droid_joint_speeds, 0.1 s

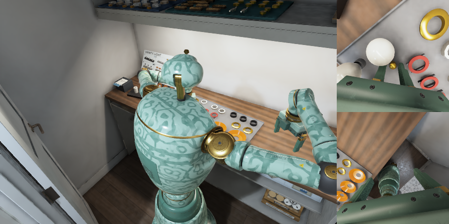R joints 127 74 -98 124 -118 129 -152, 370 -336 1087, -2 0 -100, -39 -92 1, 110. L joints 85 73 -96 119 104 -90 128, 393 340 859, -1 -1 -100, 80 -60 -1, 31. Torso joints 300. Base. Camera -338 -549 1772, 42 66 -63, 79 -60 -10

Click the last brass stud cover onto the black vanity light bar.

[0.00, 0.00, 0.00, 0.00, 0.00, 0.00, 0.00, 0.00, -0.01, -0.01, 0.00, -0.02, 0.00, 0.00, -0.01, 0.91, 0.000, 0.000, 0.000, 0.00]
